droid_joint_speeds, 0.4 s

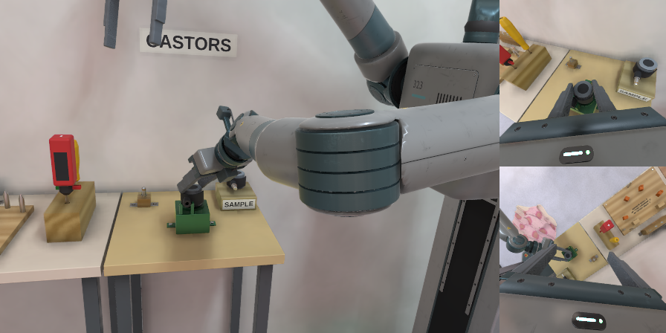R joints 136 -13 144 56 48 89 -65, 738 -202 429, 10 24 -97, 71 -70 -10, 128. L joints 85 16 -99 107 46 -43 -130, 608 -179 109, 37 -67 -65, -87 -49 0, 46. Torso joints 655. Base. Camera 683 663 437, -23 -92 -31, -97 23 6

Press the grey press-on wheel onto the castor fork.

[0.00, 0.00, 0.00, 0.01, 0.00, 0.00, 0.00, 0.00, -0.02, 0.00, 0.00, 0.00, -0.03, 0.00, 0.01, 0.72, 0.000, 0.000, 0.000, 0.000]
